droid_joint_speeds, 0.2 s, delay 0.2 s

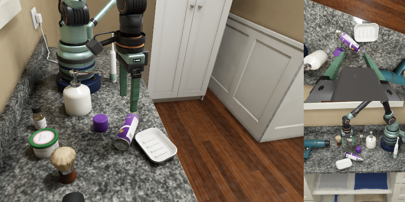R joints 23 13 111 56 -80, 352 -151 160, 0 0 -100, 84 -55 0, 64. Camera 604 -518 466, -37 74 -57, 86 50 9

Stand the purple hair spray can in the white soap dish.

[-0.20, -0.01, 0.33, -0.27, -1.17, 0.20]
